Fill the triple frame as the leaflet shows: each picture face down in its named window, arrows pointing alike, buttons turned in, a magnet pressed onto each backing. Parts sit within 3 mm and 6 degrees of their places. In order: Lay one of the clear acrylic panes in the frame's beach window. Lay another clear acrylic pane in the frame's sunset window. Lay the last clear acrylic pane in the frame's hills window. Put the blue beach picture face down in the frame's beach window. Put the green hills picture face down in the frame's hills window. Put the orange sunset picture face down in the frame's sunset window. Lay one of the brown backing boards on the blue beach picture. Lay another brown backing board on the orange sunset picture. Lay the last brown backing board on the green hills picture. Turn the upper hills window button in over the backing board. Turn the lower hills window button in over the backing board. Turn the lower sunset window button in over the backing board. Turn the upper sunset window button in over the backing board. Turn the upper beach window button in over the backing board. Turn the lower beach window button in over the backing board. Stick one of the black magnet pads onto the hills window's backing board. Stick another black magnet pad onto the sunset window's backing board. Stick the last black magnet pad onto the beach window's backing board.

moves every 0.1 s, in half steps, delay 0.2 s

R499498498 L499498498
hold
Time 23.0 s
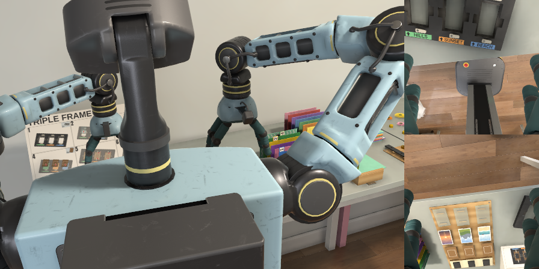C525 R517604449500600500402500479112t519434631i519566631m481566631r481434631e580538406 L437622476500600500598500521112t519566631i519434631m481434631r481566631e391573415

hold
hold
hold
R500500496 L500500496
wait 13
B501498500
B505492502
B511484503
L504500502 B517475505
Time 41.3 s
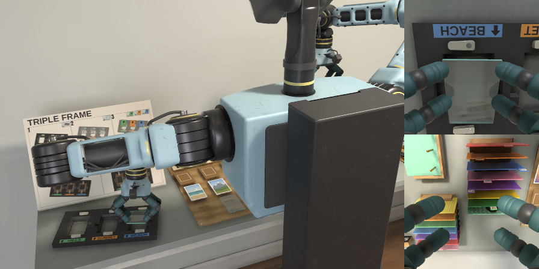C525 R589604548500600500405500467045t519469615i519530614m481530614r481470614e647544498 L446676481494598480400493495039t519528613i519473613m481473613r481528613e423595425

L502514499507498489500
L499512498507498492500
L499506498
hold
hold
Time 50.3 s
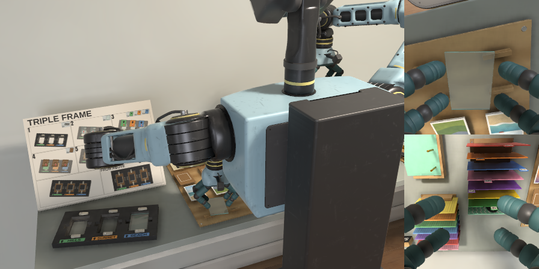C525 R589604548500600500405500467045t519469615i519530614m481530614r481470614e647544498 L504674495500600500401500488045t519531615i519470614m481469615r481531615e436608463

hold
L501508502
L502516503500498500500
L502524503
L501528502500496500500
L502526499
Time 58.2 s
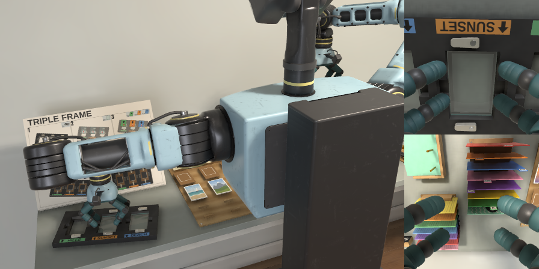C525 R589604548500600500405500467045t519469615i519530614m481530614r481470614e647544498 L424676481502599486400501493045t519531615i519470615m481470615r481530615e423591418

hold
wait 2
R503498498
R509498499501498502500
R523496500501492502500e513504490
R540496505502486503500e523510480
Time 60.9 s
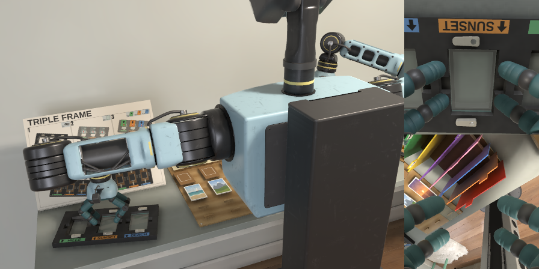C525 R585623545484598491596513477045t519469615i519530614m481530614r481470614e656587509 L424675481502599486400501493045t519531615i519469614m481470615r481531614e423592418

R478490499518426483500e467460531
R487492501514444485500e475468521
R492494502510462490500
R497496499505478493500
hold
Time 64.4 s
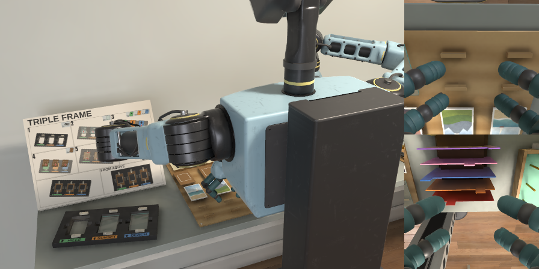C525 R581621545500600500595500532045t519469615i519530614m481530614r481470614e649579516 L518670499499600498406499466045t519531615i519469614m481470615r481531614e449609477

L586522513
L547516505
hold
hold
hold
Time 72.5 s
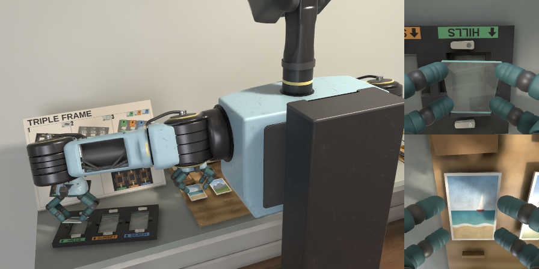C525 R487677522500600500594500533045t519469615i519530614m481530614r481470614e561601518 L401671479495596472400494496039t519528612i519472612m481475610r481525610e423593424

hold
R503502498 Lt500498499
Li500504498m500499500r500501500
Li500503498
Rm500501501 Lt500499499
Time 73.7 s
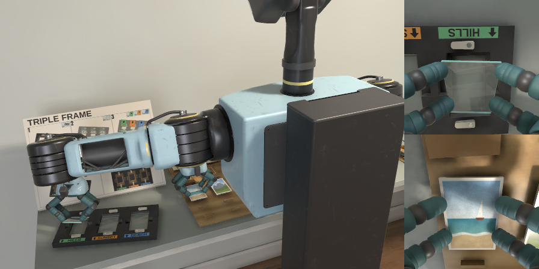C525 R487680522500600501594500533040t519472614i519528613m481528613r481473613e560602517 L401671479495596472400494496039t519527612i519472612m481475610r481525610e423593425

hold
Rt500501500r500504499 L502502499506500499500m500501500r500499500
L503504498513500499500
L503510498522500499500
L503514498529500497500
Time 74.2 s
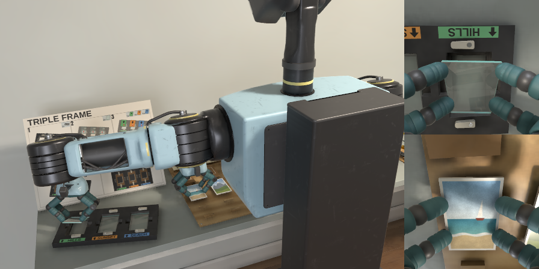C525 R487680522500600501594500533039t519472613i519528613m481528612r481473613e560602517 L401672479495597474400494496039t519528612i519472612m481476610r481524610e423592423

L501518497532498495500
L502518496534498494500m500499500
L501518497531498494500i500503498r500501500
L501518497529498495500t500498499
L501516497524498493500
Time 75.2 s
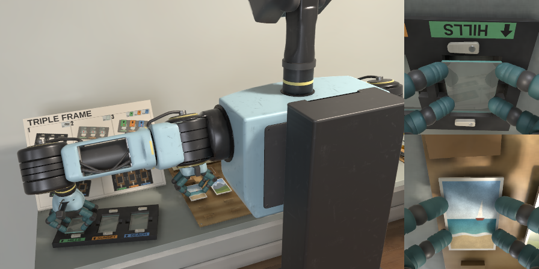C525 R487680522500600501594500533039t519472613i519528613m481528612r481473613e560602517 L401678479501600505400502493039t519528612i519472612m481476610r481524610e424589411

Li500503498m500499500r500501500
hold
Lt500499499i500502498
Li500501500
Lt500501501i500499501
Lt500504503i500496503m500498500r500502500
Lt500507506i500493506m500497502r500503502
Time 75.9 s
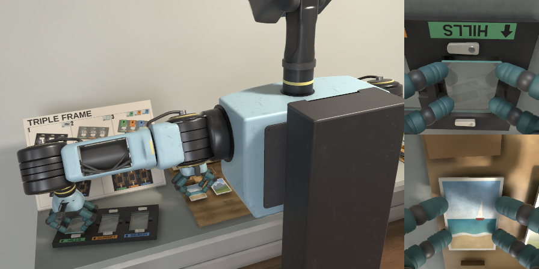C525 R487680522500600501594500533039t519472613i519528613m481528612r481473613e560602517 L401678479501600506400502494039t519527612i519472612m481475610r481525610e424589411

Lt500502502i500498502m500494505r500507505
Lr500505505
Lr500504503
hold
L502496499
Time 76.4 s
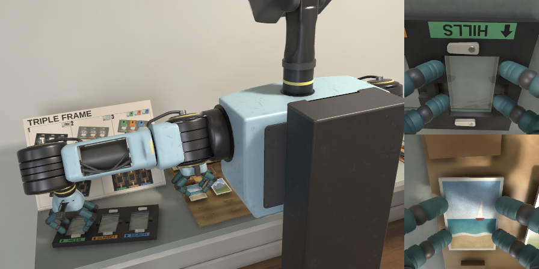C525 R487680522500600501594500533039t519472613i519528613m481528612r481473613e560602517 L401678479501600506400502494046t519531615i519469615m481469615r481531615e424589411

L502494499
L502490499
L502484499
L502478499
L502472499
L502478499
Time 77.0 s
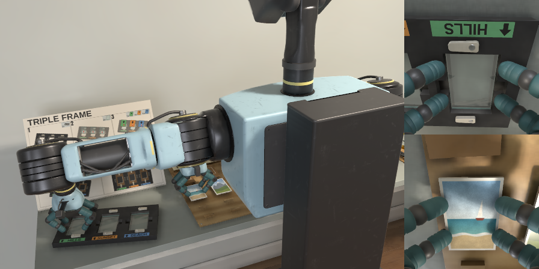C525 R487680522500600501594500533039t519472613i519528613m481528612r481473613e560602517 L401676479501600506400502494046t519531615i519469615m481469615r481531615e424589410

hold
hold
L502496499
hold
hold
R502482499 L508476498
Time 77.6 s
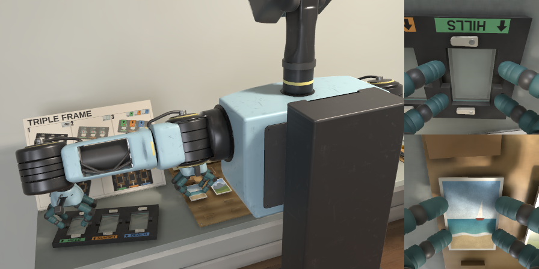C525 R487680522500600501594500533039t519472613i519528613m481528612r481473613e560602517 L401673479501600506400502494046t519531615i519469615m481469615r481531615e425588409

R503456501498498501500 L514452496
R501412506492496514500 L531410505502498496500
R503376510484496528500t500502499m500496499 L549378513504494491500
R502358515473494546500 L572358528507490480500
R502356520464492558500i500497499 L585352539510484466500
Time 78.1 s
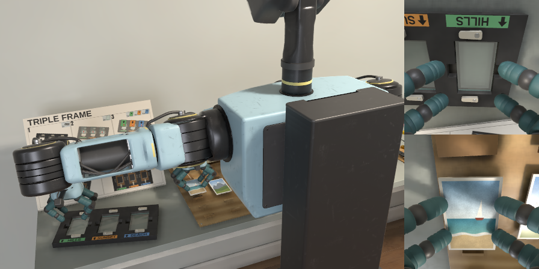C525 R486670523495600497594506534039t519472613i519527612m481527612r481472613e565598522 L404663480503600507400503493046t519531615i519469615m481469615r481531615e426586406

R501366522460490567500 L593356548515480454500
R500378523458488571500 L595360556517476446500
R500388523459488572500 L600366560521474440500
R500394523457490573500 L603370565523472436500
R500400523458490575500 L607374570524470433500
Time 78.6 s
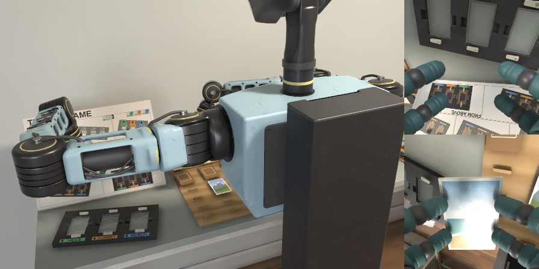C525 R485646525460588475582547533039t519472613i519527613m481527613r481472613e582596530 L420638488524596517405527482045t519531615i519469615m481469615r481531615e426584404

R499404526458490575500 L611378572524470430500
R499406526458490575500 L613382576524470430500
R497406527457490573500 L615386579524470430500
R495406528457490573500 L618390580524470433500
R495404528455490574500 L620394583524472438500
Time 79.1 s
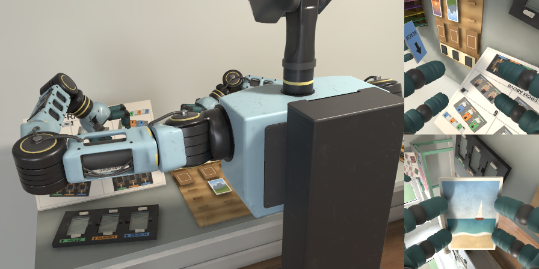C525 R484624530427545449543589517039t519472613i519527613m481527613r481472613e594610530 L443612504558571541434570473045t519531615i519469615m481469615r481531615e425584407

R493400527456490576500 L623400586521474444500
R491394528455492574500 L625406589518478451500
R489388529458492571500 L624420590513484462500
R489388529461492564500 L619436586509490476500
R492404526470494552500 L598458573
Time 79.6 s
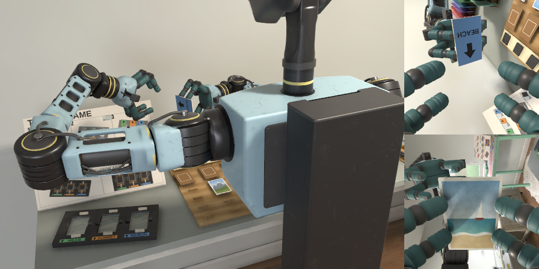C525 R481603535422491438496600491039t519472613i519527613m481527613r481472613e586618524 L466593522569542558467591474045t519531615i519469615m481469615r481531615e423585415

R494426517477496536500e452486489 L575478554e495496568
R498454508487498521500e465486492 L546490531
R501476502
hold
hold
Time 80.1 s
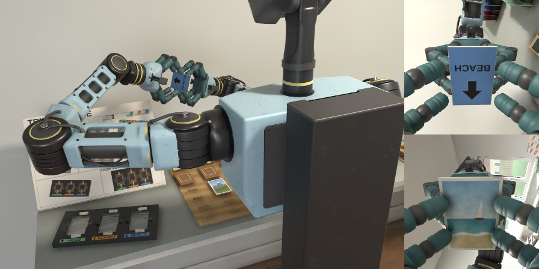C525 R480589539430465438473594477039t519472613i519527613m481527613r481472613e577616522 L479587532570537561472593476045t519531615i519469615m481469615r481531615e422585426

hold
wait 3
R505498497
hold
hold
hold
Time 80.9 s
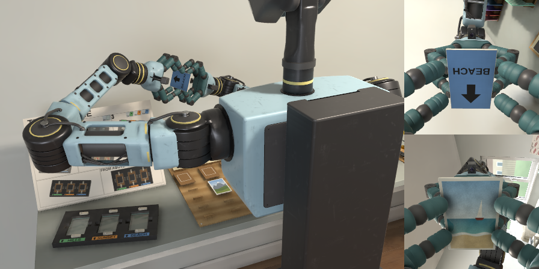C525 R480589539430463439472593476039t519472613i519527613m481527613r481472613e576616522 L480587533570537561472593476045t519531615i519469615m481469615r481531615e422584427

L509502504
L517506509502498499500
L525508516
L528510516
Ri500497500r500505498 L525508516
L519506512501500502500
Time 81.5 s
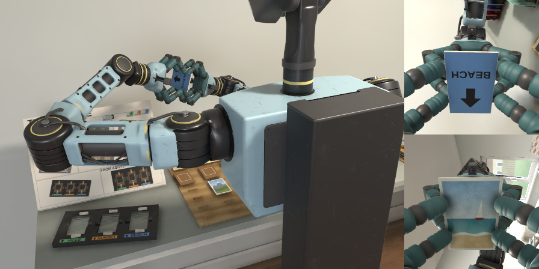C525 R480589539430463439472593476039t519472613i519527613m481527613r481472613e576616522 L482588534570536562473593476045t519531615i519469615m481469615r481531615e422584428

hold
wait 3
L507500500t500498499i500503499m500503499r500497499
Lt500496499i500506498m500506498r500494498
hold
L507500500t500497499i500505498m500506498r500494498
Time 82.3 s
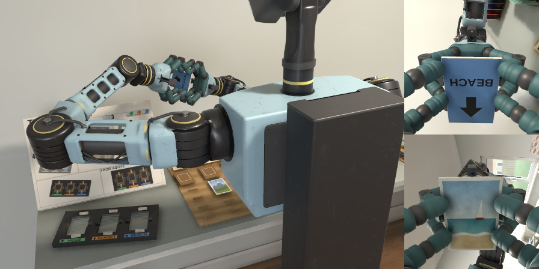C525 R480589539430463439472593476039t519472613i519527613m481528613r481472613e576616522 L484590536570536562472593477044t519530614i519470615m481470615r481530614e422585431

Lt500497498i500504498
hold
Ri500496499
Lt500498499
hold
hold
R503498498
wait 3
R503498498
Ri500496498
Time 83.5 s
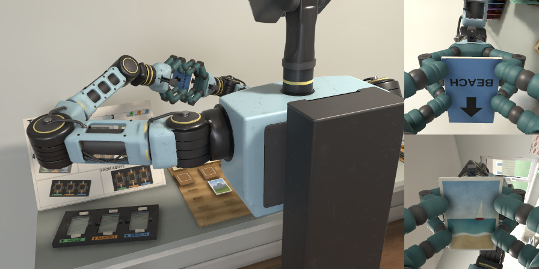C525 R481589539430464439472593476039t519472613i519527613m481528613r481472613e576616522 L485590537569536562472593477039t519528613i519472613m481472613r481528613e422585431

hold
hold
R502498496t500501500i500497499m500497499r500503499
R501498495i500499500m500499500r500501500
Rt500498502i500502502m500502501r500498501
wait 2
R503498498m500501501r500499501
R507500500 L501500497
R513502506i500501501 L489496485
R524512514502500499500t500499500 L471496466
R546534524504500495500i500501500m500501501r500499501 L446508434496504505500
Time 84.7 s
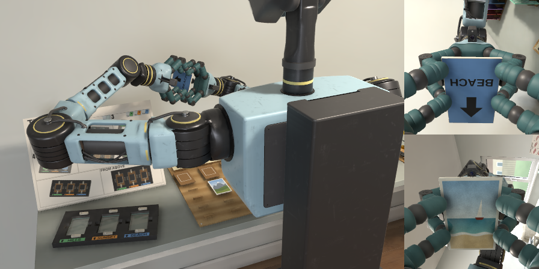C525 R481589540430463439472593476042t519471615i519529615m481529614r481471614e576616522 L485590536570536562472593477039t519528613i519472613m481472613r481528613e422585431

R567558528508502486500 L428528408492510514500
R576582519519506468500 L423554394483518526500
R573596506530508448500t500499500 L427572390476526539500
R562598492538510434500 L434586395468534549500
R552594482541510428500 L441594402463538556500
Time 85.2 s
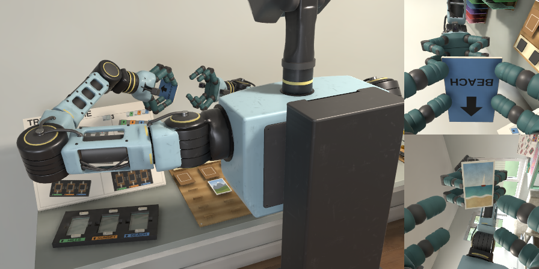C525 R490599544426474438481597482044t519470615i519530615m481530615r481470615e583618523 L473595522569544557464590474039t519528613i519472613m481473613r481528613e423585418

R539586475543510427500 L446596411460540558500
R532580472545510426500 L452598417459540561500
R527578471545510426500 L455600422457540562500
R524574470545510426500 L460602426457540562500
R522574471545510426500 L462604430458540563500
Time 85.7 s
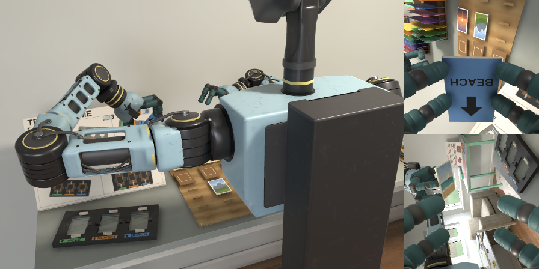C525 R499620540423534446534593512045t519469615i519530615m481530615r481470615e605613529 L461616502555580523426559469039t519528613i519473613m481473613r481528613e423585415

R520574470544510424500 L463610431460540562500
R519576468544512424500 L464620433460540562500
R516578468544512424500 L464630438461540560500
R516584468545512426500 L465640444463536556500e496522549
R514592469545512426500 L469646454468532549500
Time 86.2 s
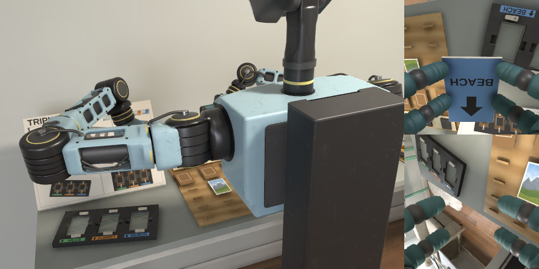C525 R503636534450580468575559530045t519469615i519530615m481530615r481470615e604601533 L452639488520597488403518482039t519528613i519473613m481473613r481528613e423587421

R514606469545512426500 L472646468479522535500
R512618470542510429500 L476636479t500498500m500504498r500495498
R513630474532508447500 L485610490
R511632480520504467500 L493578495
R509610488 L499544498501502502500
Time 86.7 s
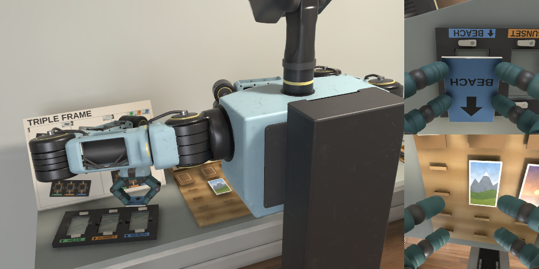C525 R506658529493600495594508534045t519469615i519530615m481530615r481470615e586597532 L446666482496596472400494495039t519528613i519473613m481473613r481528613e423593428

R508582493
R504546495
R502522496
hold
hold
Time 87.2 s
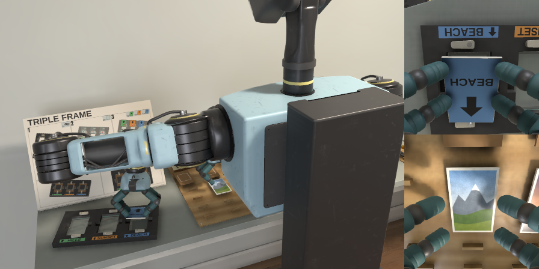C525 R507674528500600500594500533045t519469615i519530615m481530615r481470615e582602529 L446671482495596472400494496039t519528613i519473613m481473613r481528613e423595429

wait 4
R500498500
hold
hold
hold
R503506501 L503510501505500501500
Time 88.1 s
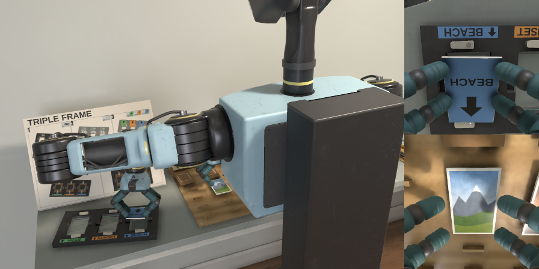C525 R507674528500600500594500533045t519469615i519530615m481530615r481470615e582603529 L446671482495596472400494496039t519528613i519473613m481473613r481528613e423594429

R502514503502500499500 L503520501513500502500
R503524505 L503528501518500503500
R502528503 L502528499520500502500
R503526501 L503522498519500501500
R503520498 L504516500515500498500
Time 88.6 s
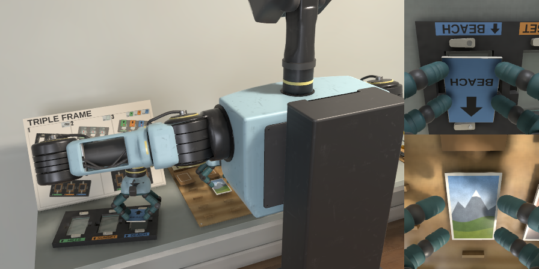C525 R507677529500600500594500533045t519469615i519530615m481530615r481470615e581604529 L446675482494598479400493495039t519528613i519473613m481473613r481528613e423595427

L504512500512498493500
L504510500510498490500
L502508499507498489500
Ri500501500r500499500 L500506500
Rm500501500
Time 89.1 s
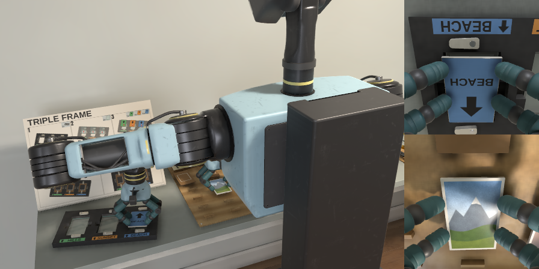C525 R507679529500600500594500533045t519469615i519530615m481530615r481470615e581605528 L446678483498599487400497494039t519528613i519473613m481473613r481528613e423594424

L502500499502500499500
Ri500501500
hold
hold
R502502499t500501500i500498500m500498500r500502500 Lt500499500i500502500m500502500r500497499
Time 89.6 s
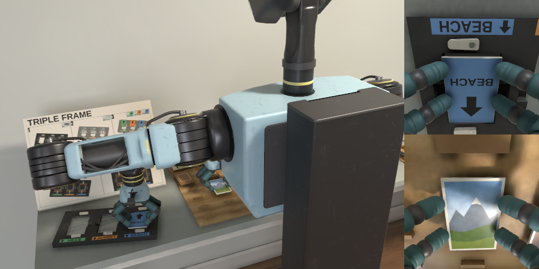C525 R507680529500600500594499533045t519469615i519530614m481531614r481469615e581605528 L446679483500599489400499494039t519528613i519473613m481473613r481528613e423594422

Rt500504499i500495499m500495499r500505499 Lt500499500i500499500m500499500r500499500
R502504499i500494498m500494498r500506498 L502496499t500502501i500498501m500498501r500502501
L502492499
Rt500502498i500496498m500496498r500504498 L502488499
Rt500502499i500496498m500496498 L502484499i500499501m500499501
L502478499i500499501m500499501r500501501
L502476499t500501500
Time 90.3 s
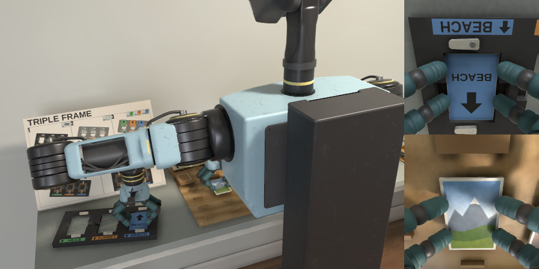C525 R507680529500600500594500533039t519473613i519528613m481528613r481473613e581605528 L446678482500599489400499494042t519529614i519471614m481471614r481529614e423594422

L503480501i500499500m500499500r500501500
Lr500501500
hold
hold
hold
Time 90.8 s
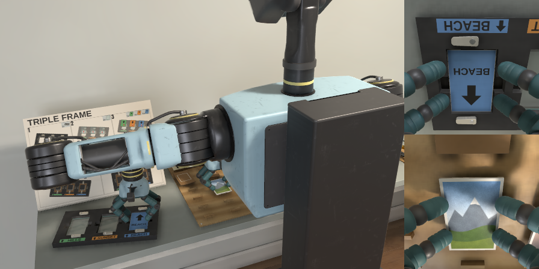C525 R507680529500600500594500533039t519473613i519528613m481528613r481473613e581605528 L446674483500599489400499494044t519530614i519470615m481470615r481530615e423593421

R502482499 L502480496
R500456500499500503500 L505456497
R495410503494498513500 L512418500501498495500
R489374504486496527500 L518386508506494490500
R484356509475494545500 L525366520510488478500
R481358511466492557500 L530356531518480467500
